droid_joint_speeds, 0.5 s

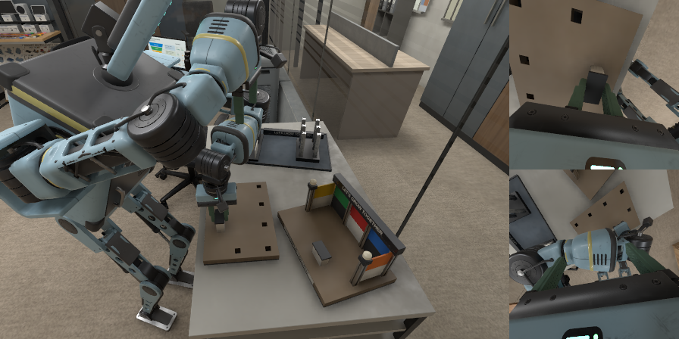R joints 138 -3 -70 75 -74 113 -95, 426 71 388, 0 0 -100, 0 -100 0, 110. L joints 110 7 -95 107 81 -87 31, 370 -45 69, 0 0 -100, -94 -35 0, 29. Torso joints 395. Base. Camera 609 -534 699, -20 75 -63, 97 26 1

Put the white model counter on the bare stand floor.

[-0.01, 0.00, 0.00, 0.00, 0.00, 0.00, 0.00, 0.00, -0.03, 0.00, -0.06, -0.02, -0.04, 0.05, -0.01, 1.00, 0.002, 0.000, 0.000, 0.000]
